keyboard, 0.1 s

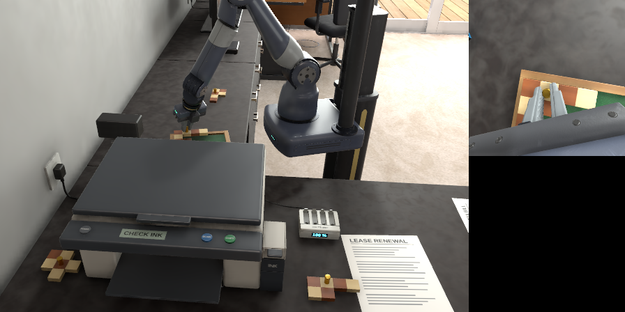R -177 792 1419, -22 92 33, 84 0 55, 13. Base. Camera 855, 0 54 84, 100 0 0

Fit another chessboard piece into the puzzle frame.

> f2 x13
